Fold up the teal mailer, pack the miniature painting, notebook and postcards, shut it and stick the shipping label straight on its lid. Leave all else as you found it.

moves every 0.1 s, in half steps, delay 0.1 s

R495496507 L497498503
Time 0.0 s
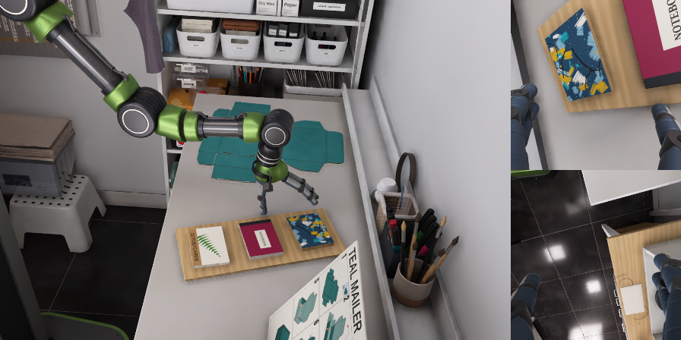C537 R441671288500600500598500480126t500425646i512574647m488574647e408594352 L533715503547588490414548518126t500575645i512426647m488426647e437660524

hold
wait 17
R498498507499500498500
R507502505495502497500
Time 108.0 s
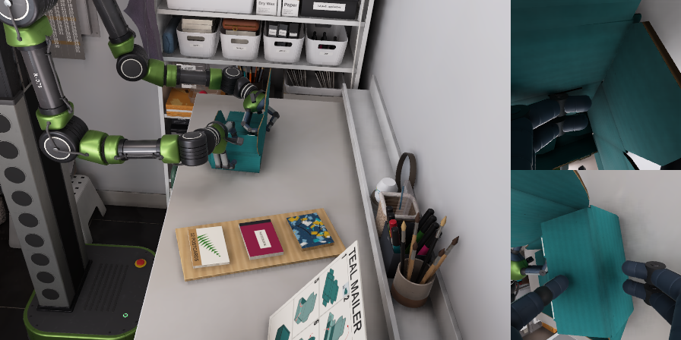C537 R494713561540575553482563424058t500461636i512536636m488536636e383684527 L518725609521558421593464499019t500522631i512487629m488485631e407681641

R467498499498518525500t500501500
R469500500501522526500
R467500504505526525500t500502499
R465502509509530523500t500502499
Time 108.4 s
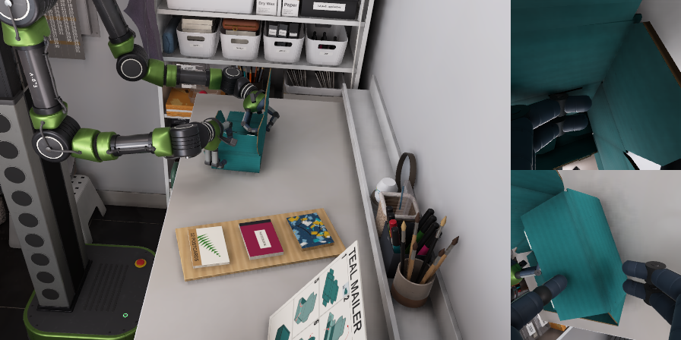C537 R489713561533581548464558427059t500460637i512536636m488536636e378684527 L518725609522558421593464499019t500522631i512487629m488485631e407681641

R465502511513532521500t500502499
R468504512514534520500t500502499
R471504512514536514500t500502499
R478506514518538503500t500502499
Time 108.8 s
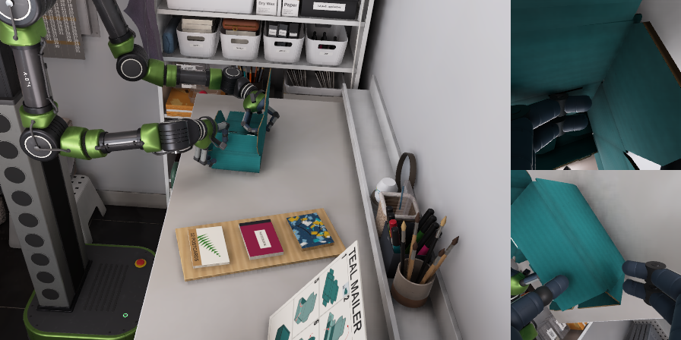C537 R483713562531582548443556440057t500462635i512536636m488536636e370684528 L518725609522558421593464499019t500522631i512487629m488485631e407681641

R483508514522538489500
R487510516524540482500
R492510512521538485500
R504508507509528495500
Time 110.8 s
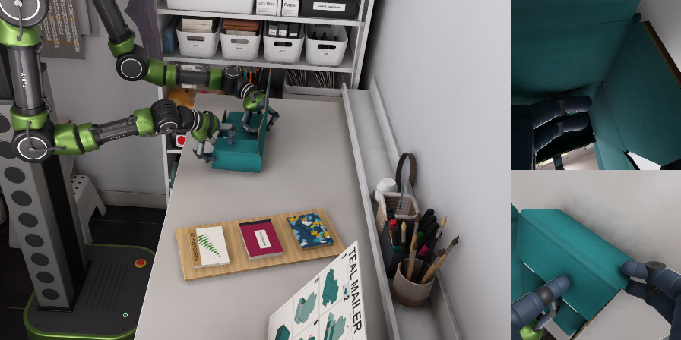C537 R486716565540588524421547460056t500463635i512536636m488537636e366683525 L518725609522558421593464499019t500522631i512487629m488485631e407681641

R508516501501498538500m500497500
R507518499507500539500m500497500
R506518498512500539500
R504518499518498540500
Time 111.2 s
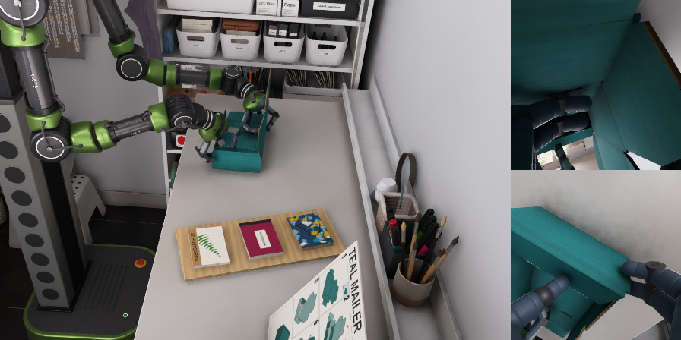C537 R487718566520595525413529459056t500463635i512536636m488536636e377684527 L518725609522558421593464499019t500522631i512487629m488485631e407681641

R504518499520498538500
R502514499516498528500
Rt500500499
hold
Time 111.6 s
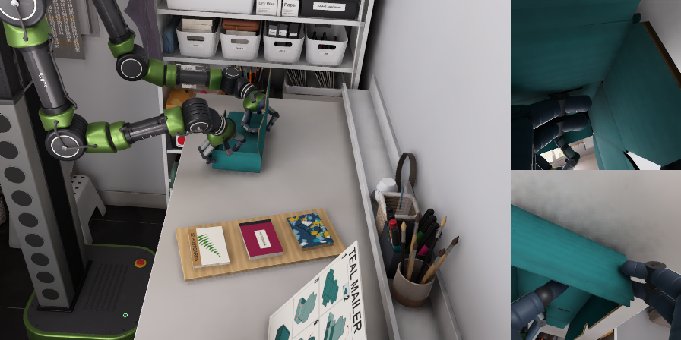C537 R487721566500594535409514461056t500462635i512536636m488536636e386684529 L518725609522558421593464499019t500522631i512487629m488485631e407681641

hold
Rt500501500
R500502500498498501500
R496502498493492501500
R492502497484486500500t500502500m500498500
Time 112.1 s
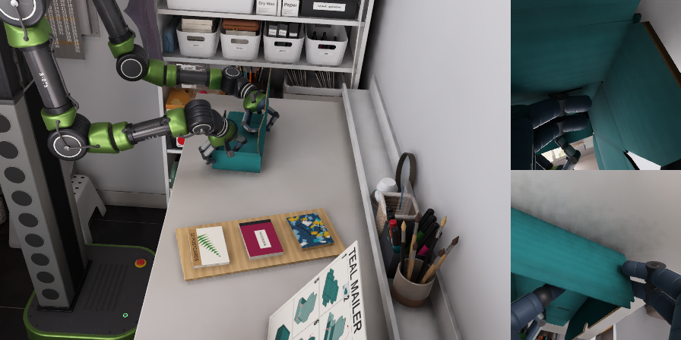C537 R487721566497593536409512461057t500462634i512536636m488536636e388684529 L518725609522558421593464499019t500522631i512487629m488485631e407681641

R490504495479478500500
R492504494476474497500t500502500
R495504491475466492500t500502501
R498504491474460488500t500506495i500496495m500501500
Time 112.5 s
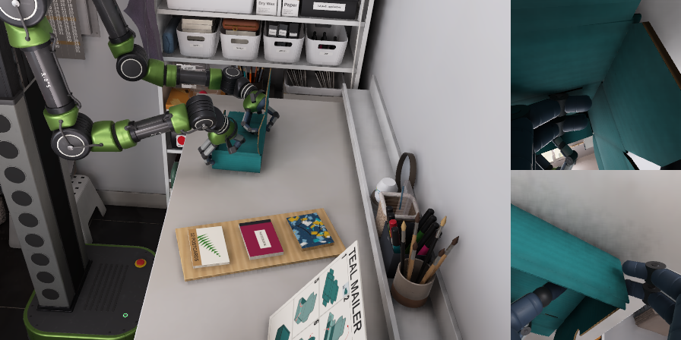C537 R486721565495597526414508450056t500462634i512536636m488534636e389683529 L518725609522558421593464499019t500522631i512487629m488485631e406681641

R503506492471458485500t500507498i500496499m500497499
R509506492473456484500t500509498i500495500m500495499
R515508493474456482500t500504501i500500502m500498500
R518508493474456482500t500503499i500499499m500499498
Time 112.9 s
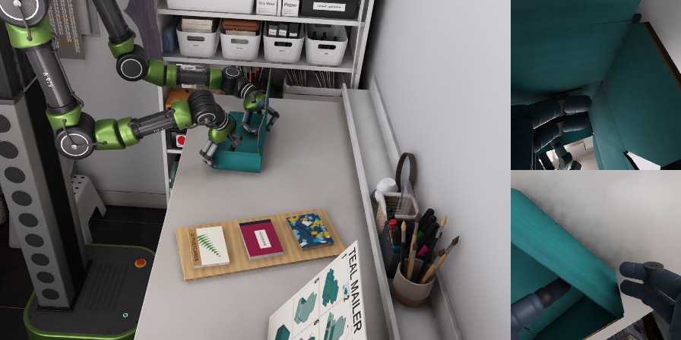C537 R486722563499600508429505430049t500466633i512532634m488532635e391683530 L518725609522558421593464499019t500522631i512487629m488485631e406681641

R520510493475456480500
R523510493476454478500
R529510494478450474500
R533508493480446470500
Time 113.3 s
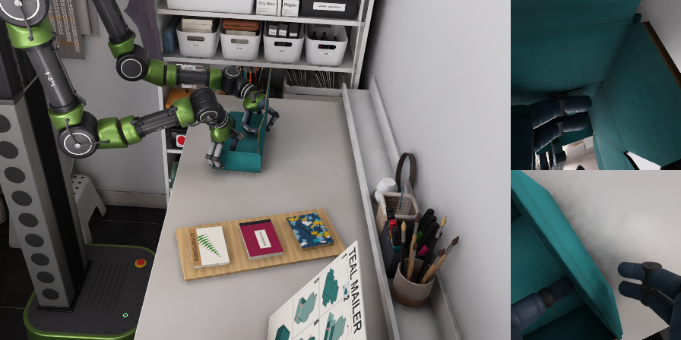C537 R490724562510599495451500413045t500469631i512531633m488531633e392683531 L518725609522558421593464499019t500522631i512487629m488485631e406681641

R536506493480442467500
R538506492483444465500
R540502492492462460500
R543500492501482455500
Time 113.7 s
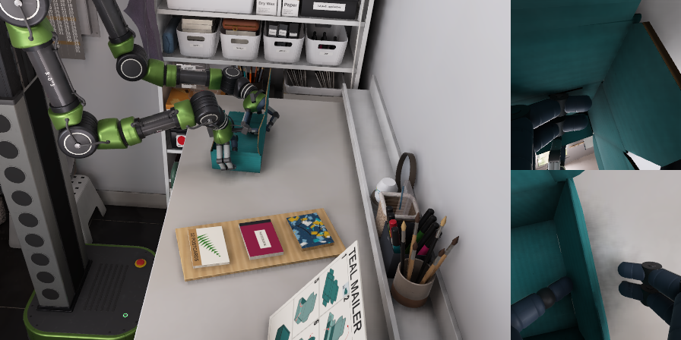C537 R496724561531594490482495402046t500468631i512531633m488531633e392683531 L518725609522558421593464499019t500522631i512487629m488485631e407681641

R546496492510496450500
R548494491513502447500t500502499i500500499
R548492491514504446500
R545494491512504450500t500502499m500499499
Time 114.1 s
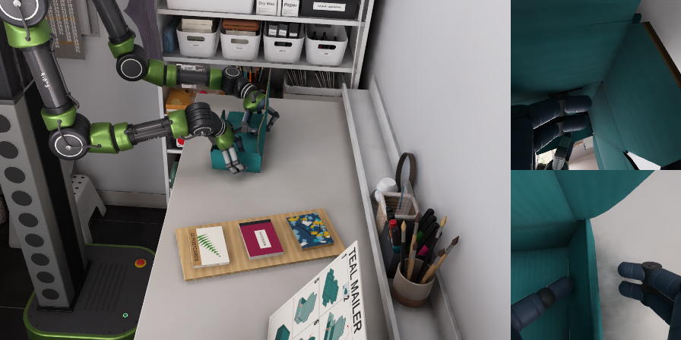C537 R504724560557582496490502401046t500468631i512531633m488531633e386684529 L518725609522558421593464499019t500522631i512487629m488485631e407681641

R533498493507504462500
R520504496502502477500t500502499i500499500m500499499
R510506499498502488500t500503498i500498499m500499499
R506506500496502493500t500505497i500496497m500496497
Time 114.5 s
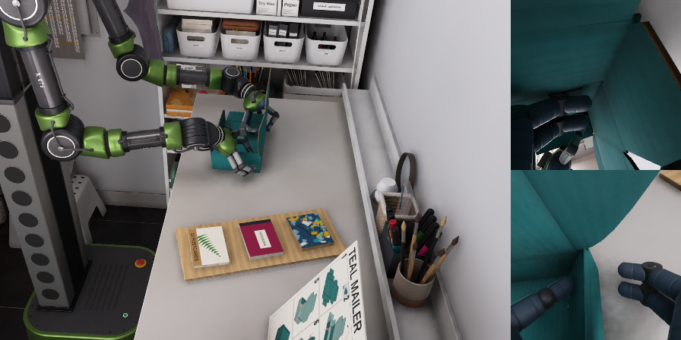C537 R511723559574567498489509401044t500469631i512531632m488530632e383684528 L518725609522558421593464499019t500522631i512487629m488485631e407681641

R504506499t500505497i500496497
Rt500507498i500495498m500494498
Rt500507498i500496499
Rt500507498i500496499m500496499
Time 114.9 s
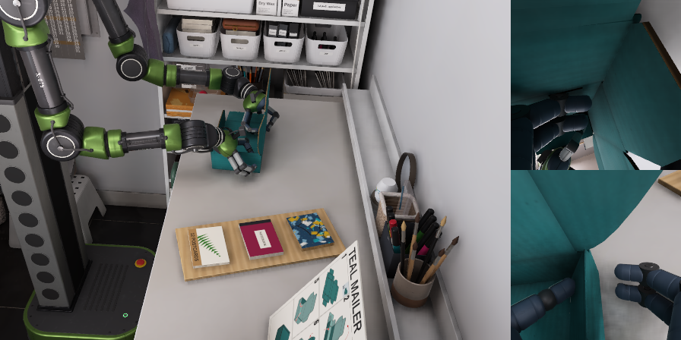C537 R512723559576564497489508401037t500472628i512526629m488526630e383684528 L518725609522558421593464499019t500522631i512487629m488485631e407681641

Rt500508498i500496499m500496499
Rt500509497i500496499
R500508497500500500500t500509497i500496499m500496499
R499514496t500510497i500496500m500496499
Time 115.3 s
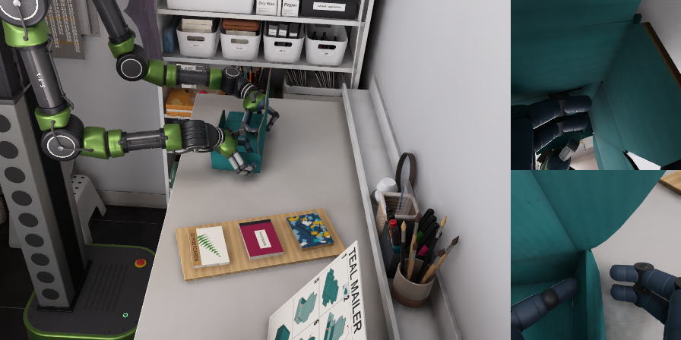C537 R512724560576564497489508401030t500474628i512522628m488521629e383684528 L518725609522558421593464499019t500522631i512487629m488485631e406681641

R500520494497500500500t500510497i500496500m500496499
R499524493t500510497
Ri500497499m500497499
R498518494t500510497i500496499m500496499
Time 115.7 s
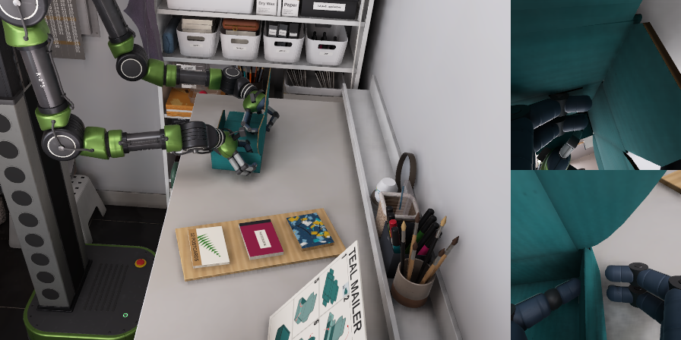C537 R512725560577564496489507401021t500479626i512517628m488517628e383684529 L518725609522558421593464499019t500522631i512488629m488485631e407681641

Rt500510497i500496499
Rt500510497m500496500
Rt500510497i500497500m500497500
Ri500497500m500497500
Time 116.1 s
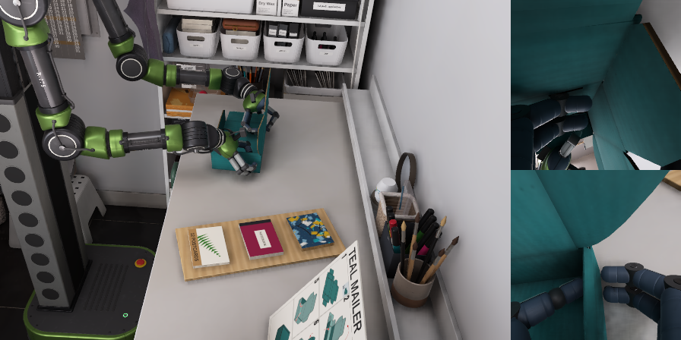C537 R512725560576565496488507401014t500483626i512513627m488513627e383684529 L518725609522558421593464499019t500522631i512488629m488485631e407681641

hold
hold
hold
hold
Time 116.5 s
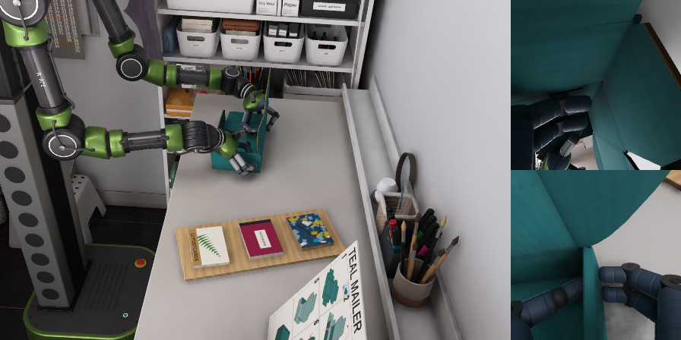C537 R512725560576565496488507401010t500484627i512511627m488512627e384684529 L518725609522558421593464499019t500522631i512488629m488485631e407681641

R499518493496498498500
R499524493492498499500
R499528493489498499500t500510496i500497500m500497500
R498532494487498498500
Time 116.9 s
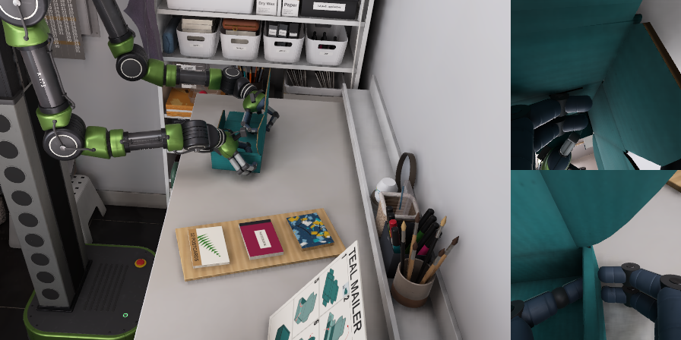C537 R512726560575565494489504401008t500486626i512510627m488511627e384684529 L518725609522558421593464499019t500522632i512488629m488485631e407681641

R499534496485498497500t500508497i500497500m500496500
R498536494480498498500t500508496i500497499m500496499
R498538494477498498500i500496499
R499540496476500497500t500509496
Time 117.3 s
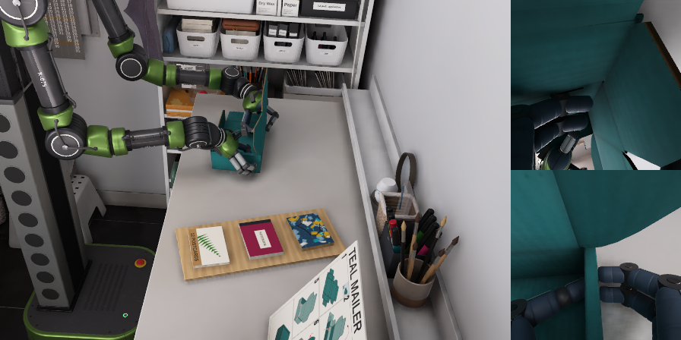C537 R512726559574566489490495401004t500487626i512509627m488509627e385684529 L518726609522558421593463499018t500522632i512489629m488485631e407681641

R500542494476502497500
R499544493478502495500
R499546493479504494500
R499548493479504494500
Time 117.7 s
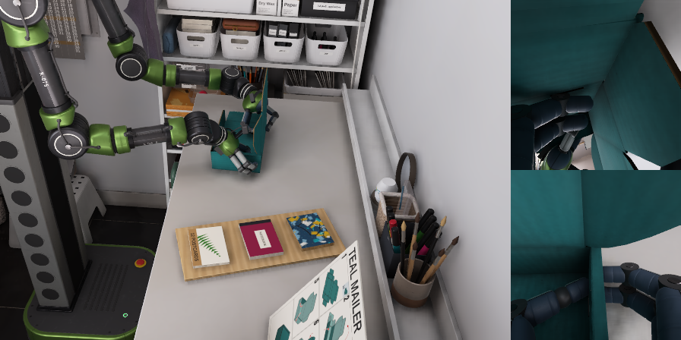C537 R512726559573566484492485401004t500488626i512510628m488508627e387684530 L518726609522558421593463499018t500522632i512489629m488485631e407681641

R499550493479504494500
R498550491481504493500
hold
hold
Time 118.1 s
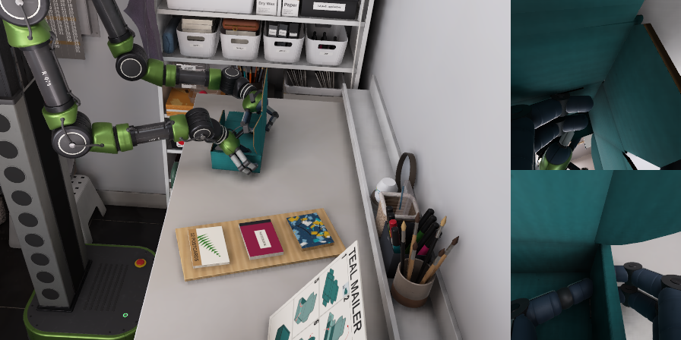C537 R512728560573564476489476404004t500491624i512513629m488510628e388683531 L518726609522557421593463499018t500522632i512489629m488485631e407681641

R495534488498496494500
R495532488
hold
hold
R495534488499496498500
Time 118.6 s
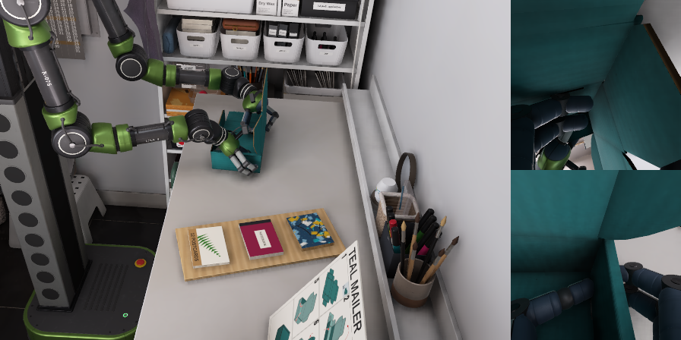C537 R512729560574562474488474404004t500491624i512514629m488510628e388684531 L518726609522558421593463499018t500522632i512489629m488485631e407681641

R495536488497496497500
R495538488
R495540488497496497500
R495542488496496495500
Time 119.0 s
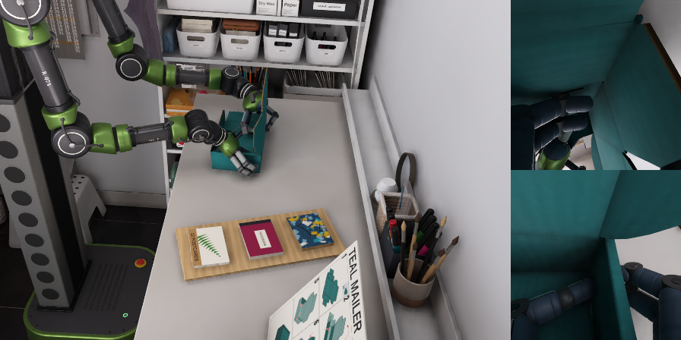C537 R513729560574561474488473404004t500491624i512514629m488510628e388684531 L518726609522558421593463499018t500522632i512489629m488485631e407681641

R495544488
hold
R495544488497498497500
hold
hold
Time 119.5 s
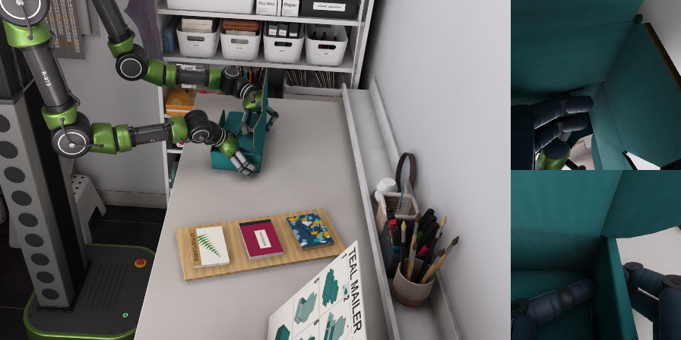C537 R513729560575561474489472405004t500491624i512514630m488510628e388683531 L518726609522558421593463499018t500522632i512489629m488485631e407681641

hold
R495544488496498493500
R495544488495498491500
R495546488494498490500
R495548488494500490500
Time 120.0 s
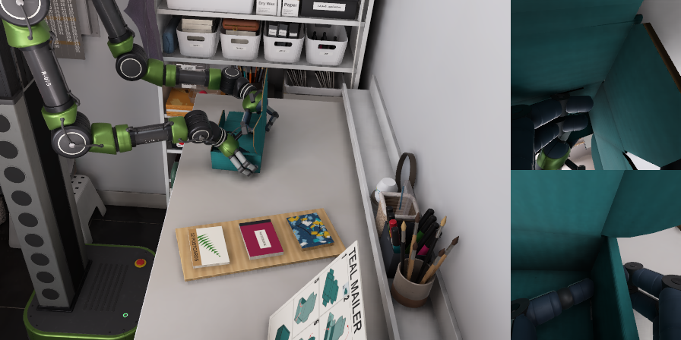C537 R513729560575561474489472405004t500491624i512514630m488510628e388683531 L518726609522558421593463499018t500522632i512489629m488485631e407681641

R495548488494500490500
hold
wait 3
L497504505498502504500t500496500i500495504m500497502
L498494510497502508500t500506507i500487509m500488509
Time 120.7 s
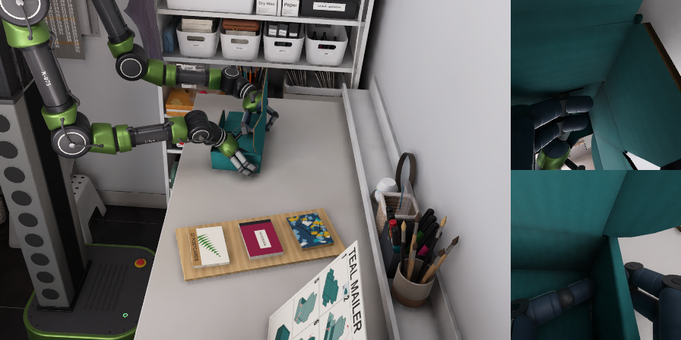C537 R513729560575560474490471405004t500491624i512514630m488510628e388683531 L518726609522558421593463499018t500522632i512489629m488485631e407681641

L497484515495504512500t500515511i500474515m500480512
L499478517496502514500t500510507i500491504m500492505
L505476525497502515500t500501491i500494493m500497493
L507480533501500517500t500504494i500492495m500494495
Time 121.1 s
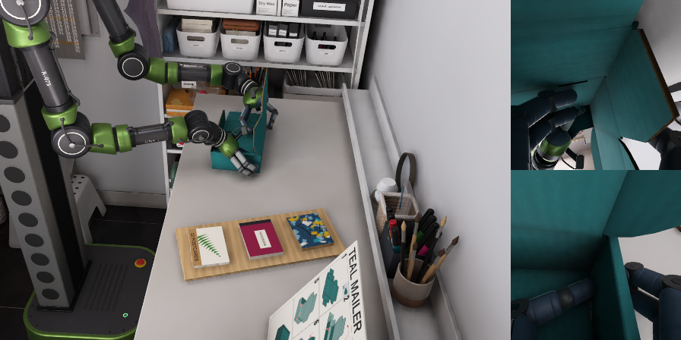C537 R513729560575560474490471405004t500491624i512514630m488510628e388684531 L516723612517557419595470498045t500534641i512473639m488471640e408680642

L514490554510498518500t500513506i500485508m500487507
L518496571517496520500t500516511i500480513m500481512
L517494585520496517500i500487509
L510486586522496513500t500500499i500504495m500503495
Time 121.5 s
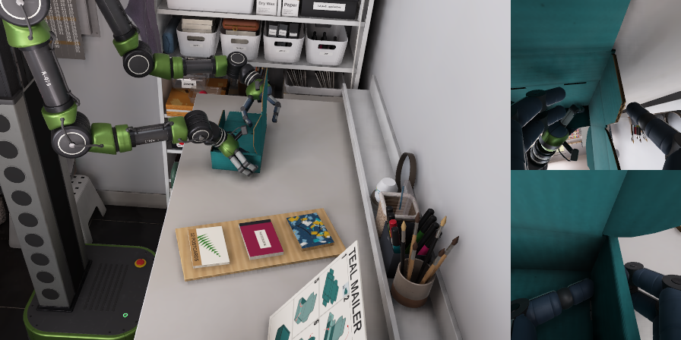C537 R513729560575560474490471405004t500491624i512514630m488510628e388684531 L518720622511563423598480498074t500546644i512455645m488455645e411679645

L493468572526496499500t500494498i500505499m500505499
L474454546530498483500t500489499i500508500m500508500
R495542488501502492500 L453450506538500462500t500495497i500501500m500501500
R495536488505502493500 L440450473545502445500t500494500i500506498m500506498
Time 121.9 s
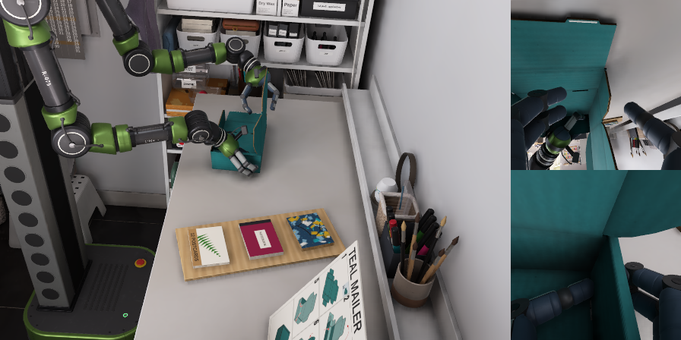C537 R513729560575560474490471405004t500491624i512514630m488510628e388684531 L516715634515573434597477497062t500539643i512460644m488460644e410679647

R494530490509500495500 L432452451551502433500t500502497i500500496m500500496
R495524491510500497500 L431452443552504429500t500499499i500501500m500501500
R496520493512498498500 L429454442552504429500t500492497i500505500m500505500
R496514493513498500500 L430458439551506433500t500501500i500499500m500499500
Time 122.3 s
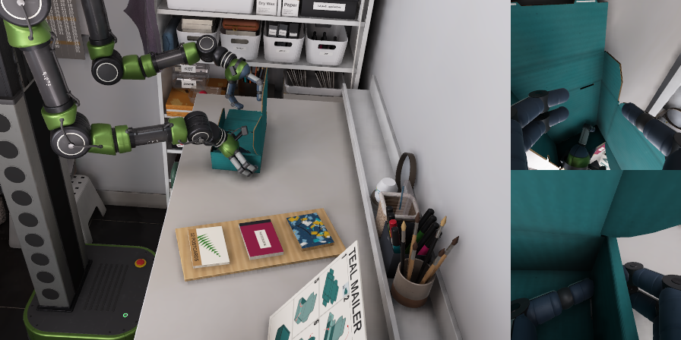C537 R512729560575562476489476404004t500491624i512514630m488510628e387684530 L505706628544579457582445484058t500537640i512463642m488462642e386684639

L429470435546516455500t500497499i500503498m500503498
L431482425541526483500t500494499i500505498m500506498
L435500414536538517500t500491498i500507498m500507498
L438518406532544544500t500505500i500496500m500496500
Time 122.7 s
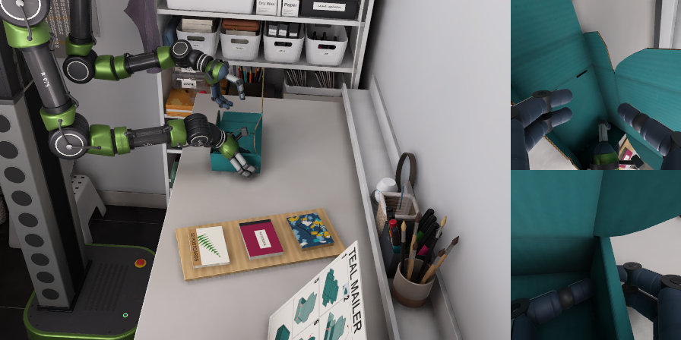C537 R512729559575563480490480402003t500491624i512513630m488511628e386684530 L493701617558576473565436459046t500531639i512468640m488468640e365683637

L443534412528544555500t500504500i500497500m500497500
L452544422525538555500t500508500i500494500m500494500
L467560446517526538500t500501499i500499499m500499499
L485570470t500497499i500502499m500502499
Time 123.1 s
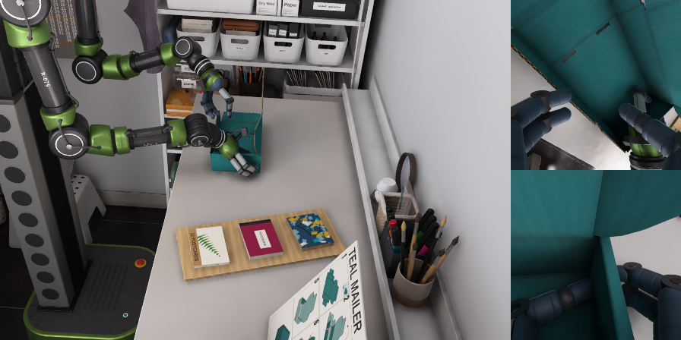C537 R512729559575563480490480402003t500491624i512513630m488511628e386684530 L483707602527593476566464434054t500535639i512464640m488465640e373684639

L501556489502502506500t500496499
L512538495500498503500t500505499i500493501m500497499
L520528493498494501500i500489504
L525522492i500485506
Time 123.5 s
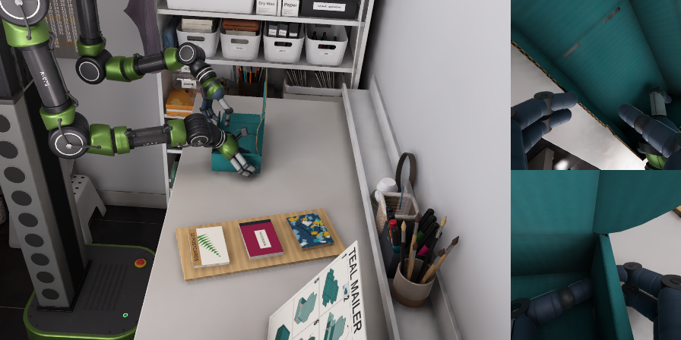C537 R512729559575563480490480402003t500491624i512513630m488511628e387684530 L483713601522595480567470432050t500536638i512472633m488465639e376684639

L519520492496496501500t500502500i500484508
Li500484508
Li500485509
Li500485509
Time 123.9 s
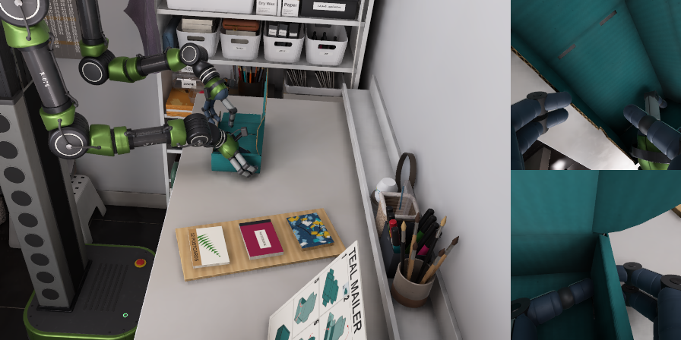C537 R512729559575563480490480402003t500491624i512513630m488511628e387684530 L485712600522596481569471434058t500539638i512466633m488462639e379684638

Li500484509
hold
R496518495498500501500 L506524498i500483509
R496522495497502500500 L504522499i500481509
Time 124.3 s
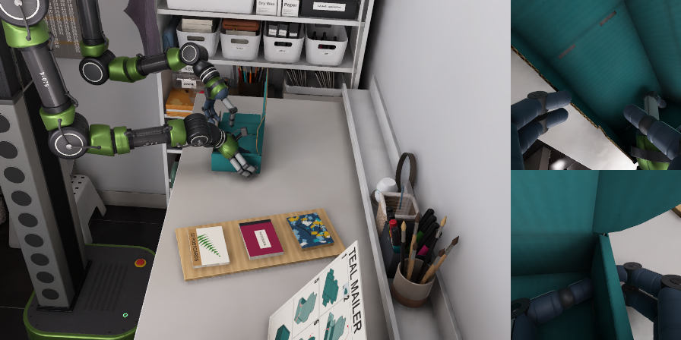C537 R512729559575563479490480402003t500491624i512513630m488511628e387684530 L485712600522596481569471434058t500539638i512466635m488462639e380684638

R496524495496502501500 L504520499
R495528494496502501500 L504520499
R495530494493502501500 L504518499i500481506
R495532494 L504518499i500481505
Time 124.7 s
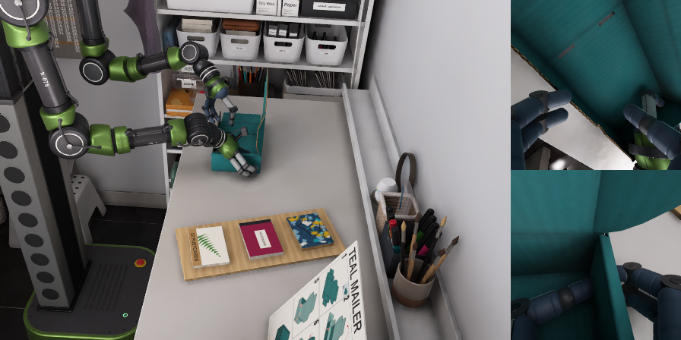C537 R512729559575562478490479403003t500491624i512513630m488511628e387684530 L485711600522596480569471434059t500539638i512465638m488462639e380684638

R495534494492502499500 Li500480505
R495536494492504499500 Li500480504
R495538494492504499500 Li500479504
R496540493490504498500 Li500479503
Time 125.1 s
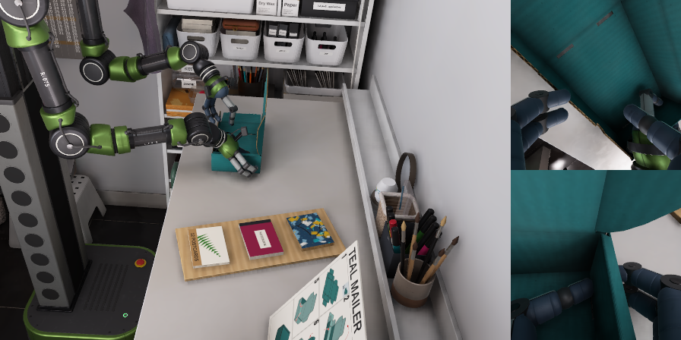C537 R512729559575562477491476403003t500491624i512513630m488510628e387684530 L485711600522595480568470434059t500539638i512464639m488462639e380684638

Li500479503
Li500478503
L504520502497500500500
Li500478502
Li500477502
hold
Li500477502
